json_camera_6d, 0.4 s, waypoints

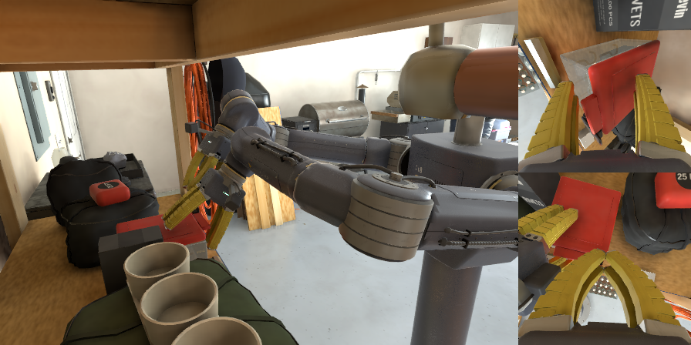R -166 47 778, -49 87 -9, -56 -24 79, 0. L -159 140 699, -59 80 2, -70 -50 -52, 92. Camera 436, -3 -95 -31
{"right": {"position": [-0.166, 0.047, 0.778], "rotation": [-0.665, -0.437, -0.605, -0.564, -0.237, 0.791], "gripper": 0.000}, "left": {"position": [-0.159, 0.140, 0.699], "rotation": [0.404, 0.321, -0.856, -0.695, -0.501, -0.516], "gripper": 0.092}}

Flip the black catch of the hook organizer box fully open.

{"right": {"position": [-0.180, 0.057, 0.766], "rotation": [-0.690, -0.393, -0.608, -0.565, -0.232, 0.792], "gripper": 0.000}, "left": {"position": [-0.164, 0.158, 0.704], "rotation": [0.408, 0.321, -0.855, -0.696, -0.497, -0.519], "gripper": 0.079}}
